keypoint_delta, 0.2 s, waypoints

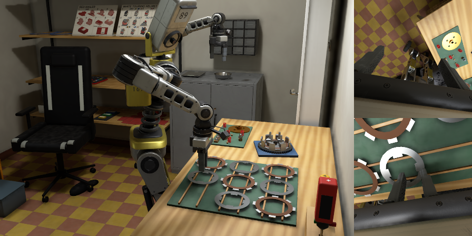R 86 562 1201, 1 100 1, -31 1 -95, 29. L 221 289 2011, 0 100 0, 46 0 -89, 110. Base. Camera 640, 0 30 95, 100 1 0

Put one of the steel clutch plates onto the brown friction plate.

R488522487499500498498500498 L500500500 B500500500
